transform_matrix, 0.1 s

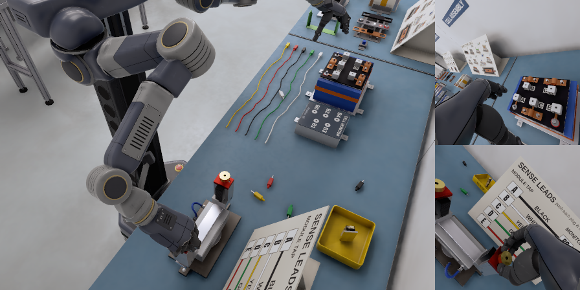R 485 -369 170, 0 0 -100, 94 35 0, 20, tips 16 29 124, 24 64 125, 6 64 125, -10 42 57, -22 42 52. L 441 510 231, 8 1 -100, -59 -81 -6, 96, tips 15 12 123, 21 -106 124, 4 -106 125, -13 -107 122, -28 -104 102. Base. Camera 753 -587 902, -38 52 -76, 81 59 -1
right matrix: -0.348 0.937 -0.004 0.485 0.937 0.348 0.001 -0.369 0.002 -0.003 -1.000 0.170; gripper: 0.020; thumb: 0.016 0.029 0.124; index: 0.024 0.064 0.125; middle: 0.006 0.064 0.125; ring: -0.010 0.042 0.057; little: -0.022 0.042 0.052
left matrix: 0.803 -0.590 0.083 0.441 -0.593 -0.805 0.011 0.510 0.060 -0.058 -0.996 0.231; gripper: 0.096; thumb: 0.015 0.012 0.123; index: 0.021 -0.106 0.124; middle: 0.004 -0.106 0.125; ring: -0.013 -0.107 0.122; little: -0.028 -0.104 0.102
base: 0.000 0.000 0.000

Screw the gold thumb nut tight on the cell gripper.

right matrix: 0.072 0.997 -0.004 0.485 0.997 -0.072 0.001 -0.369 0.001 -0.004 -1.000 0.170; gripper: 0.005; thumb: 0.017 0.051 0.117; index: 0.022 0.053 0.121; middle: 0.005 0.054 0.121; ring: -0.011 0.043 0.056; little: -0.022 0.042 0.051
